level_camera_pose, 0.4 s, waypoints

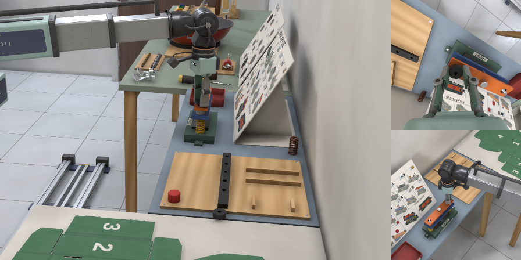R 39 556 1531, 0 100 0, -43 0 90, 29. Camera 1487, 2 39 92, 100 -4 0
R510639633500600500457500590029

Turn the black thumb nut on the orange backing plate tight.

R510639633500600500457500590039
